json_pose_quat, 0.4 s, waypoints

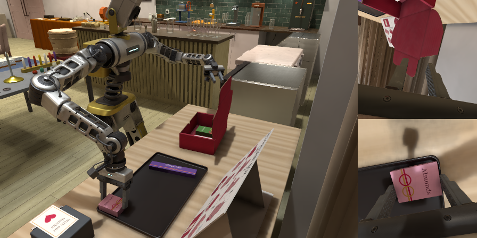R 338 -555 811, -1 -21 -98, -100 5 0, 78. L 485 221 1016, 50 -82 -28, 85 52 0, 33. Base. Camera 784 -1081 1445, -33 83 -45, 93 38 0
{"right": {"position": [0.338, -0.555, 0.811], "rotation": [0.076, 0.685, -0.721, 0.071], "gripper": 0.078}, "left": {"position": [0.485, 0.221, 1.016], "rotation": [0.521, 0.390, 0.700, -0.294], "gripper": 0.033}, "base": [0.000, 0.000, 0.000]}

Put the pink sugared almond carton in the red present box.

{"right": {"position": [0.334, -0.546, 0.851], "rotation": [0.073, 0.718, -0.688, 0.074], "gripper": 0.076}, "left": {"position": [0.485, 0.221, 1.015], "rotation": [0.521, 0.397, 0.698, -0.291]}}
